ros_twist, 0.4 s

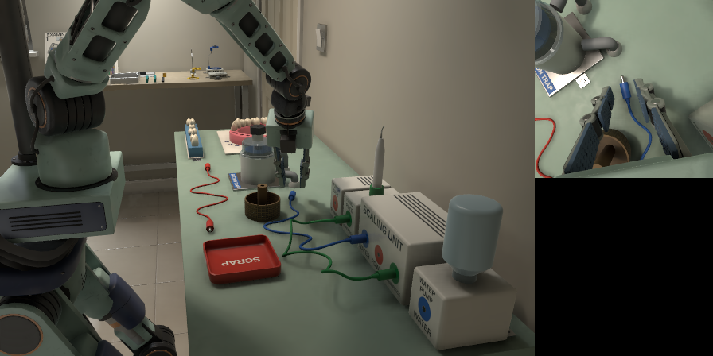R 484 90 60, 15 43 -89, 94 -35 -1, 36. Base. Camera 222 -914 450, 18 92 -35, 98 -20 0

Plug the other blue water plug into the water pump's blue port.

twist: {linear: {x: -0.005, y: -0.008, z: -0.075}, angular: {x: 0.00, y: -0.02, z: 0.00}}
gripper: {position: 0.036}
cmd_vel: {linear: {x: 0.000, y: 0.000}, angular: {z: 0.000}}
